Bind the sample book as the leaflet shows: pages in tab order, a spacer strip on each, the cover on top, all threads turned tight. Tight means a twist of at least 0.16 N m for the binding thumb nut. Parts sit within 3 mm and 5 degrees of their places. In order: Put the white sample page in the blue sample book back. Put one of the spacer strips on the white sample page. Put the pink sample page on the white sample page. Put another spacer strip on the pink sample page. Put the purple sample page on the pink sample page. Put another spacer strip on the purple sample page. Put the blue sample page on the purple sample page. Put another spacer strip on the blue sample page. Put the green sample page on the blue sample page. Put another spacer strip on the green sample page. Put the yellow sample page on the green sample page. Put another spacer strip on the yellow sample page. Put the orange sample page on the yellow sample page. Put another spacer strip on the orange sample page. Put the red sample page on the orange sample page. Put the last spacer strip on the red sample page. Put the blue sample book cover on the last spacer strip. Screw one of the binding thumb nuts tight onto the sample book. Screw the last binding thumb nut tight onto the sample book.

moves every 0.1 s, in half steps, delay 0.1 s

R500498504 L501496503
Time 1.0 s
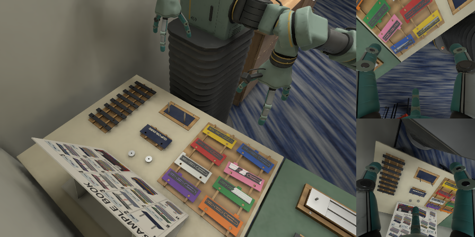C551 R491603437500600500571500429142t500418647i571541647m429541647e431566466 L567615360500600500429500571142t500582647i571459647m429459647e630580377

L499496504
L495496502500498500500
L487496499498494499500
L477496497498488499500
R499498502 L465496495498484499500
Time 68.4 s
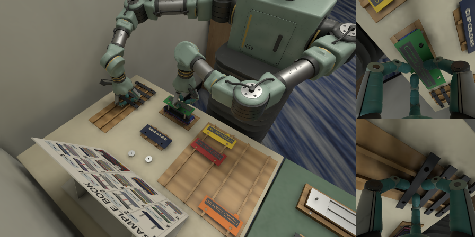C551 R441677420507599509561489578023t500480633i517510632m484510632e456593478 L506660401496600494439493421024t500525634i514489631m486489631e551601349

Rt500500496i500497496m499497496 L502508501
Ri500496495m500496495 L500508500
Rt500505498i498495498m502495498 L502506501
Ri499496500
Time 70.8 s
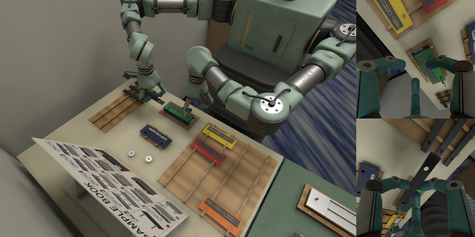C551 R475656407507599509561489578020t500479633i514509632m487509632e455586470 L520656390501600502438502421044t500530633i526485632m474485632e560601336

R604498460 L613506422504500495500e602522416
R599504462 L607518426504498495500
R591510467 L596532433504500495500
R568516475 L570542453
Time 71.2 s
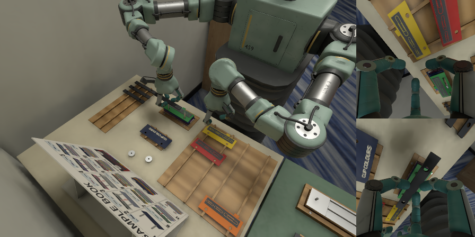C551 R493657400507599509561489578020t500479633i514509632m487509632e455588457 L539658377503600505439505421044t500530632i526485632m474485632e577604321

R543518485 L543542472
R520514493 L519530490
hold
hold
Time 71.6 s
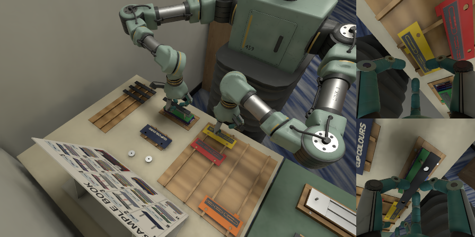C551 R500660397507599509561489578020t500479633i514509632m487509632e457592449 L546665372504600506438507422044t500530632i526485632m474485632e588609316

hold
hold
R504498500495502502500 L503510499500498500500
R504500500490502504500 L503526499
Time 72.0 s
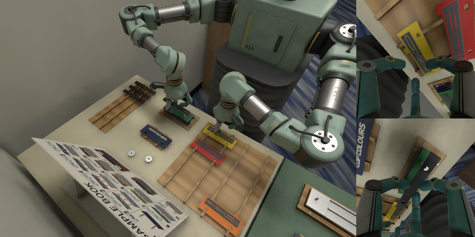C551 R500660397507599509561489578020t500479633i514509632m487509632e457592449 L546665372504600505438507422044t500530632i526485632m474485632e588609316

R504502501489500506500 L503540499
R504504501491500505500 L502542501
R504506501 L502538501
R504506500 L502532501t500495500i497502500m503502500
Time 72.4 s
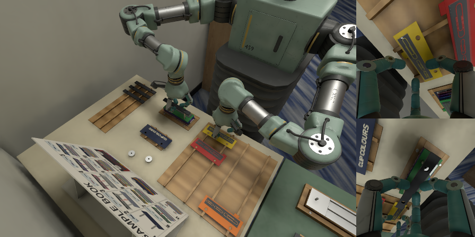C551 R500661397504600503562495578020t500479633i514509632m487509632e456593451 L546672372505600505439507421044t500530632i526485632m474485632e589613316

R504506501 L502520501t500487500i490506500m510506500
R502506501 Li490506500
R502508501 Lt500499500i490506500m510506500
R502508501 Lt500504499i502500499m511508499
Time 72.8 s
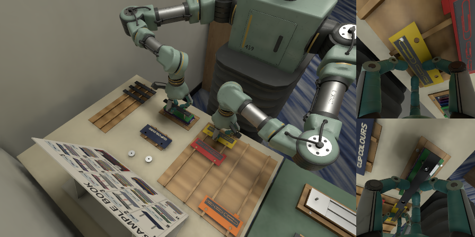C551 R500663397504600503562495578020t500479633i514509632m487509632e456594451 L546675372504600505439507421031t500523634i520487634m480486634e590615317

R502508501 Lt500501499i498503498m501503498
R503506499 Lt500497498i496504496m502503496
R503504499
Lt500495498i495504497m503504497
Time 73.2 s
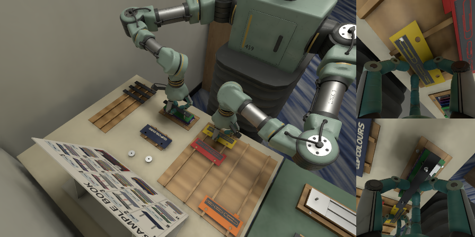C551 R500664397504600503562495578020t500479633i514509632m487509632e457595451 L546675372504600505439507421028t500525632i518489632m484489632e590616317

hold
hold
R504506501
R504516501497500501500
R504524501
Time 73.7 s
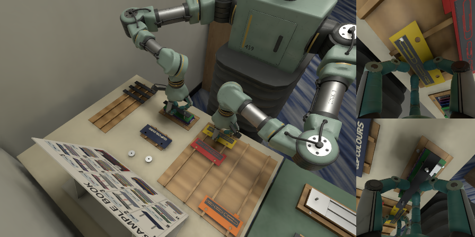C551 R500665397504600503562495578020t500479633i514509632m487509632e457595451 L546675372504600505439507421027t500525632i516488632m484488632e590616317

R502526501t500504498i500497500m500497499 L502498501
Rt500501500i500499500m500499500 L502490501
Rt500499500i501500500m499500500 L502478501
Rt500498500i502501500m498501500 L502460501
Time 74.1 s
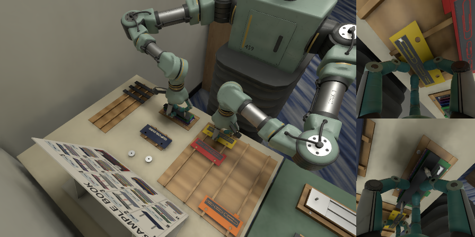C551 R500669397504600502562496578020t500478634i514509632m486509632e457598451 L546675372504600505439507421027t500525632i516489632m484489632e590615317

R502496501t500497499i503502500m497502500 L499444502
R502478501499500502500t500497499i504502500m497502500 L493432506
R502458501499500504500 L486426514
R498438506t500501500i503501500m497501500 L474430522497500501500
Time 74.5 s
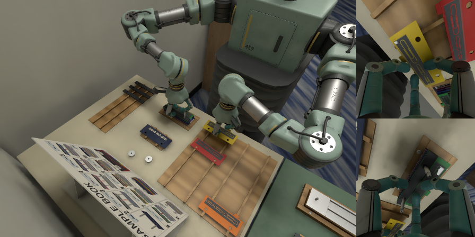C551 R500667397503600501562497578028t500475633i517511632m483511632e457597451 L544664373504600505439507421026t500525632i515489632m485489632e587608316

R489434511499500504500t500502500 L462440530497500503500
R464442526i502500501 L450456540497500503500
R439458540502500501500m498500501 L440470547496500505500
R414476554 L434484551494500504500
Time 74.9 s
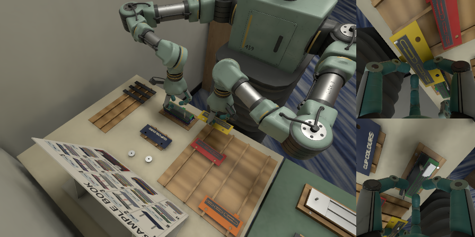C551 R496658399501600501562499579029t500477633i519511632m481512632e456591454 L538656378503600504439505421026t500525632i515489632m485489632e579603319

R402490562505500498500m499500500 L429492554494500504500
R396496566506500496500 L429496554494502504500
R396498566506500496500 L429496554496502505500
R396500566506500496500 L432498553495500507500
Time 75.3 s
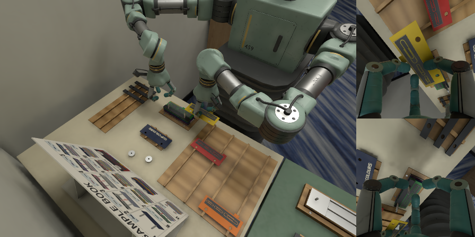C551 R479656410503600503562495578030t500477633i520511633m480511633e455587472 L525655387501600500438501421026t500525632i515489632m485489632e566601329

R396502566505500498500 L434498553495500507500
R396504566505500498500e511488558 L434500553493500506500
R399510565505500498500 L434500551
R410528559505500498500 L441506545496500505500
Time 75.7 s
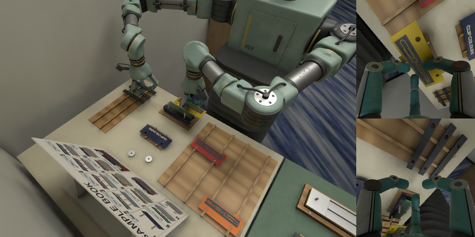C551 R460657421506600506562491578030t500477633i520511633m480511632e457586486 L512655396498600497438496421026t500525632i515489632m485489632e556599340

R427544548 L451510537496500505500e470512553
R453550531503500499500 L468516526e480514539
R478544517 L483516515e490518524
R494526504 L493510506e495510513
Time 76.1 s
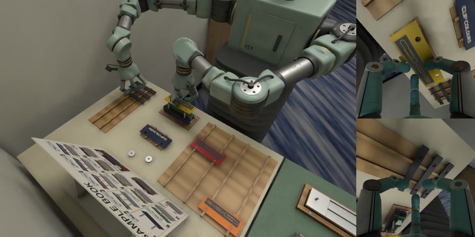C551 R448665429508599508562489578030t500477633i520511633m480511632e459587490 L504657402497600495438494422026t500525632i515489632m485489632e550599350

hold
hold
L504498501499500502500
hold
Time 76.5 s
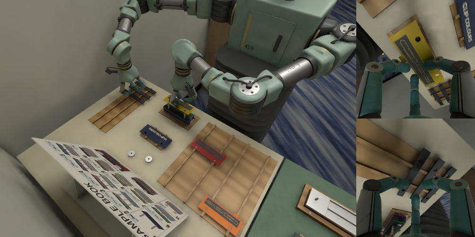C551 R447667429507599509562489578030t500477633i520511633m480511632e459588490 L503658402496600495438493422026t500525633i515489632m485489632e549601351

hold
R501510498 L502498501506500496500
R501524498501500503500 L503500499512500492500
R500540496 L501500498512498492500
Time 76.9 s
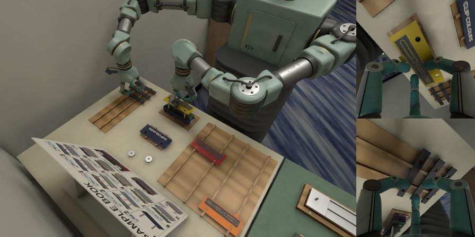C551 R447668429507599509562489578030t500477633i520511633m480511632e459588490 L503659403497600496438495421026t500525633i515489632m485489632e549601351

R501544498 L501502498509498493500
R501540498 L503504499
R502530501t500505500i496498500m503498500 L503506499503500499500
R503518499t500513500i489494500m510494500 L504506501
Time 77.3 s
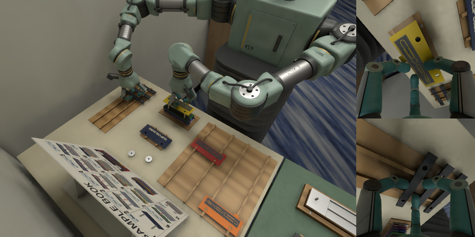C551 R447676429506599509562489578030t500477633i520511633m480511632e458591488 L503660402501600501439502421026t500525633i515489632m485489632e550603350

R504506501 L504506501
R504506501t500500499i500500499m500499500 L502508501
Rt500501496i500497496m500497497 L500508500t500494497i499504499m501505498
Rt500501495i499496495m501496496 L500508500
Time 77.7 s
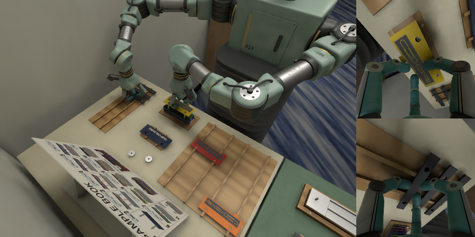C551 R447677428506599509562489578021t500481634i514511633m485511633e458592487 L503661403501600502439502421026t500525633i515489632m485489632e551604350

Rt500505497i497495497m503496498 L503506499
Ri498496499
Lt500495498i497504498m502504498
hold
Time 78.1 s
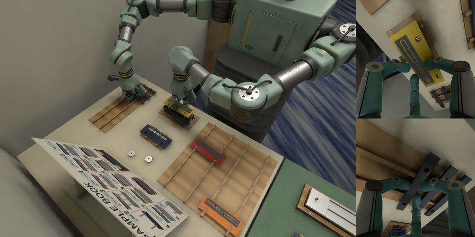C551 R447677429506599509562489578020t500480632i514510631m486510631e458592487 L503663402501600501439502421026t500525633i515489632m485489632e551605350

hold
L504508501
L504520501
L504528501498500499500
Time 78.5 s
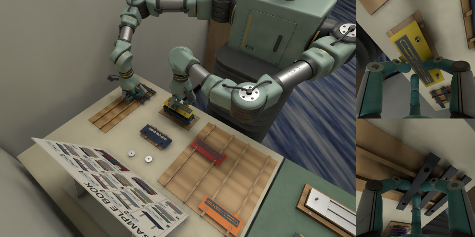C551 R447677429506599509562489578020t500481632i514510631m486511631e458592487 L503663402501600501439502421025t500525633i515489632m485489632e551605350

R504498501t500504499m501495499 L502526501t500496498i499503498m502502498
R503488503 L502516501t500499500i500501500m501501500
R504470501 Lt500501500i501500500m499500500
R504444500 Lt500502500i502499500m497499500
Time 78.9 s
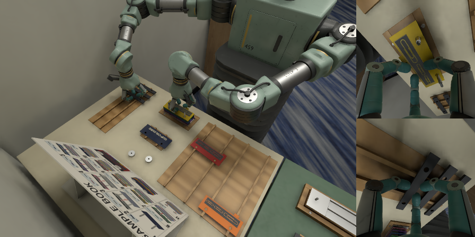C551 R447677429506599509562489578021t500480633i514510631m485510631e458592487 L503668403501600501439501421025t500525633i515489632m485489632e551608351

R511422494t500505497i497497498m503497498 L503494499t500504500i504498500m496498500
R524414488 L504474500t500505500i504497500m495497500
R539416479 L503452497t500504500i509496501m492496501
R556432468 L509438482499500502500t500502500m493497501
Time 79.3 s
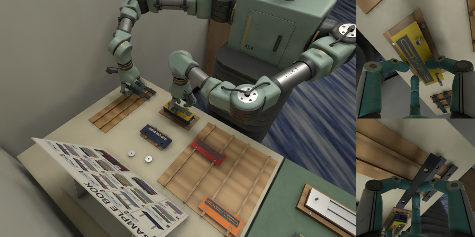C551 R449664427506599509562489578020t500480633i513510631m485510631e458588489 L503666403501600501439501421034t500530633i518487632m481487632e551607351

R573450458 L514438460t500500499i506498501
R586470450 L526454424m497500500
R593484444e487498441 L535470396t500499500
R596494443e487500435 L541486376503502499500i501500500m499500500
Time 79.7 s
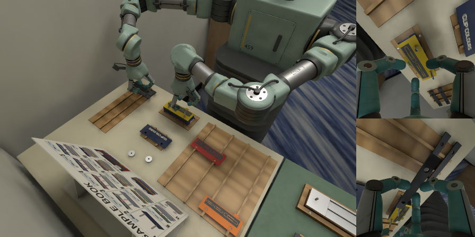C551 R461657420506599509562489578020t500480633i513510631m485510631e457585485 L506657394500600500439500421043t500531632i525485633m475485632e553600345

R596496441 L542494368
R598498444 L542498368
R598498444 L544498369501500498500
R598498444 L544500369e579496432
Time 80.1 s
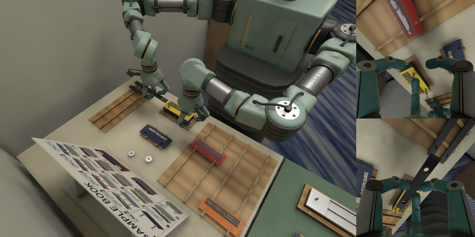C551 R479656409506599509562489578020t500480633i513510631m485510631e455586470 L513656369501600502438502421044t500530633i526485633m474485632e569598326

R598498444 L544500367501500496500
R592504448 L544500367
R581510453 L544500367503500499500
R559516465 L544500369503500499500
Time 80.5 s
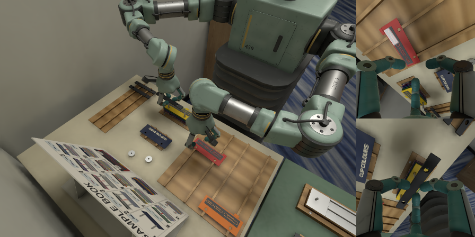C551 R494657401506599509562489578020t500480633i513510631m485510631e455588457 L520656348502600503438504422044t500530633i526485633m474485632e580597317

R539518479 L542500368
R518512492 L542498368501500498500
L542498368
R504500501 L542500368501500498500
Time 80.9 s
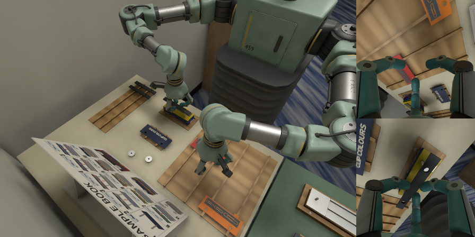C551 R500660397506599509562489578020t500480633i513510631m485510631e457592449 L527657325503600504438505422044t500530633i526485633m474485632e593594310

L543504371
L541514376501500498500
L538528388
L527538420
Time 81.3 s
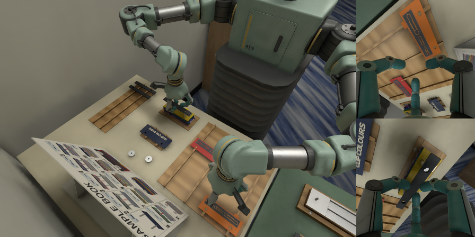C551 R500660397506599509562489578020t500480633i513510631m485510631e457592449 L534658303504600505438507422044t500530633i526485633m474485632e601592307

L517542453500502500500
L507528483
hold
hold
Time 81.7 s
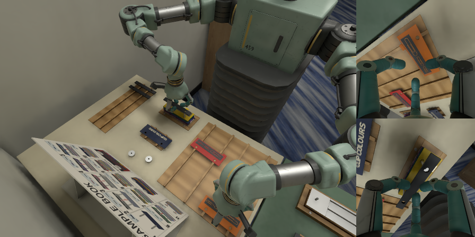C551 R500660397506599509562489578020t500480633i513510631m485510631e457592449 L537665294504600506437507422044t500530633i526485633m474485632e603595307

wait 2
L502498501
hold
R500498500498500499500 L504504501500498500500
R499500502493500502500 L504516506
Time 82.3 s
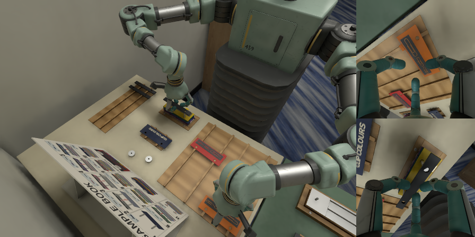C551 R500660397506599509562489578020t500480633i513510631m485510631e457592449 L537665294504600506438507422044t500530633i526485633m474485632e603596307

R499502502491500501500 L504530506
R501504503491500501500 L504542506500498500500
R502504501 L503542503
R502506501 L503536503
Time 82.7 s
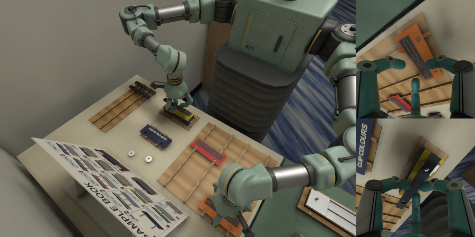C551 R500661397506600505562493578020t500480633i513510631m485510631e456593451 L537671295505600506438507422044t500530633i526485633m474485632e603598307

R502506501 L502524501t500490500i493505500m507504500
R501508503 Lt500487500i490506500m510506500
R501508503 L502502501t500488500i490506500m510506500
R501508503 Lt500503499i500500499m511507499
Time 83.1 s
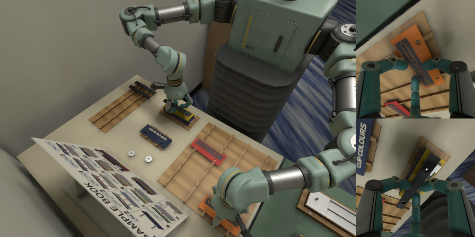C551 R500662397506600504562493578020t500480633i513510631m485510631e456594452 L537675295504600506439507421032t500523634i520487634m479487634e602601308

R502508501 L503502503500500500500t500502498i498503498m504505498
R502506501499500502500 Lt500499497i496505496m502504496
R503504499 Lt500496498i494504497m501503496
R502502501 Lt500495499m502503497
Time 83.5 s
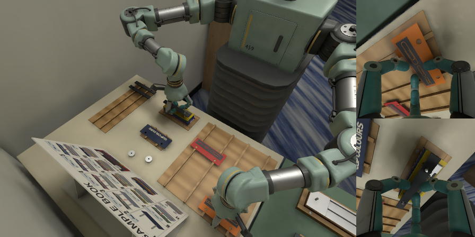C551 R500664397506600504562493578020t500480633i513510631m485510631e457595452 L537675295504600506439507421028t500525632i518488632m484489633e602602308

Li496504498
Lt500495499m503504498
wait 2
R502504501 L504480501
R502510501498500499500 L503456503
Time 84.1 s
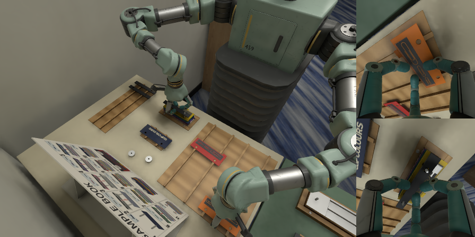C551 R500665397505600504562494578020t500480633i513510631m485510631e457595452 L537675295504600505439507421027t500525632i516488632m484488632e602602308

R502516501 L497422512
R501516503 L493400527499500502500
R501510503t500503498i500498499m501498499 L484404556e497460497
Rt500500499i504500501m498500501 L478424584497500501500e488474502
